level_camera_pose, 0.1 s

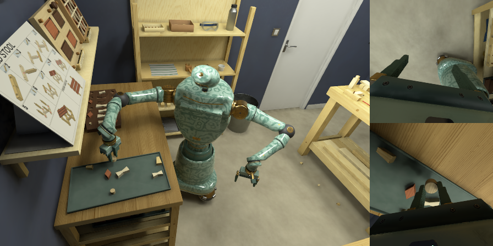R -329 941 787, 0 100 0, 45 0 89, 30. L 487 1168 822, 0 100 0, -97 0 26, 110. Base. Camera 1869, 5 64 76, 100 -8 0
R418735447500600500545500589030 L622792455500600500403500526110 B500500500

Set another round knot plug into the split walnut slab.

R413729454500600500546500589020
